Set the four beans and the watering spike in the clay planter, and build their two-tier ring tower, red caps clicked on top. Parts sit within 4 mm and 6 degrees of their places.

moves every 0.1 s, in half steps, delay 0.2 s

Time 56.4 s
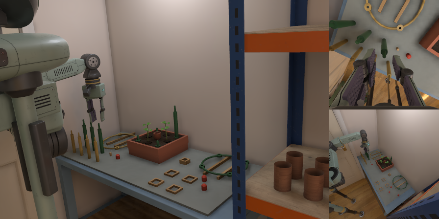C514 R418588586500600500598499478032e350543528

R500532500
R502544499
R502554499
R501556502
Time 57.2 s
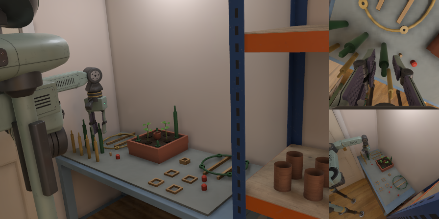C514 R418605586500600500598500478032e348551529

R500504500
hold
R500502500
hold
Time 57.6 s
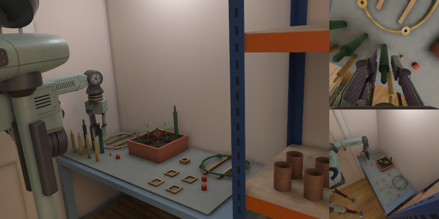C514 R418606586500600500598500478018e348552529

hold
hold
R500500500499500498495
hold
hold
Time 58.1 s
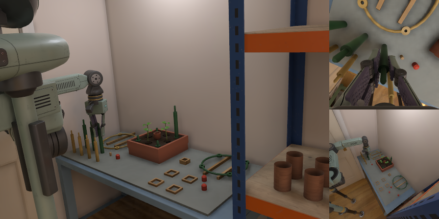C514 R418606586500600500598500478015e348552529

R502490499
R502476499
R503454497
R507436496
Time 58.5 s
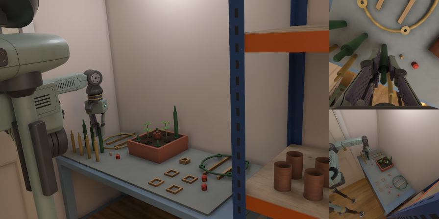C514 R418604586500600500598500478015e348551529

R521426490
R538424483
R559434473501500502500
R579444466
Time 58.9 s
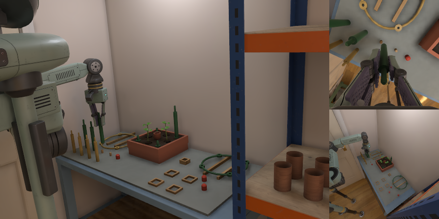C514 R422590584500600500598500478015e352544529

R591458459
R598464455
R601464452e566464522
R601464452e571462518
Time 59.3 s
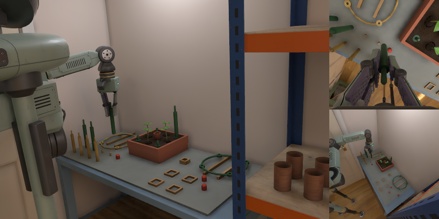C514 R441580576499600501598501478015e363537534

R600464454
R598468455500500500500
R597474456
R591484459
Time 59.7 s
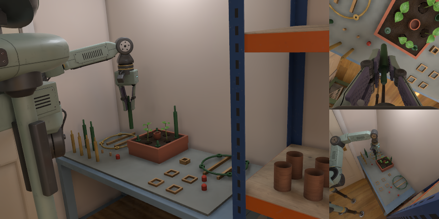C514 R462572566499600500598501478015e379530538

R579508463e565516523
R565530471e552534527
R546552479
R526556488
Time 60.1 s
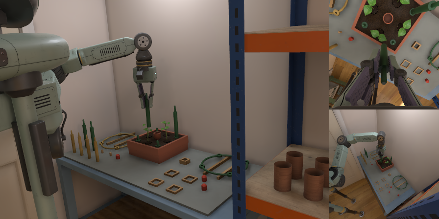C514 R479573558499600500598501478015e393531542

R515548493
R507532496
R504516499
hold
